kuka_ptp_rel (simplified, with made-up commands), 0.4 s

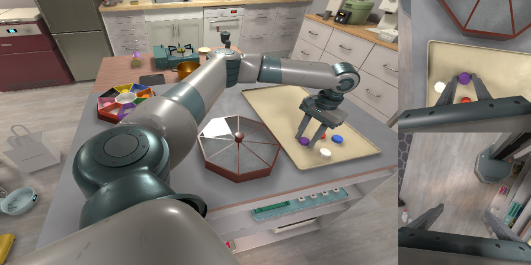R joints -12 124 29 117 -54 85 -142, 438 -395 294, 0 0 -100, 0 100 0, 128. L joints 84 44 -86 85 85 -89 43, 678 311 19, 0 0 -100, -2 100 0, 45. Torso joints 642. Base. Head 62 44. Camera 93 72 533, 33 63 -70, 88 -47 0

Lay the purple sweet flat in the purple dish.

L: PTP_REL {A1 -0.06, A2 -0.06, A3 0.02, A4 -0.08, A5 0.01, A6 -0.04, A7 -0.03}
L: GRIP(41.8)
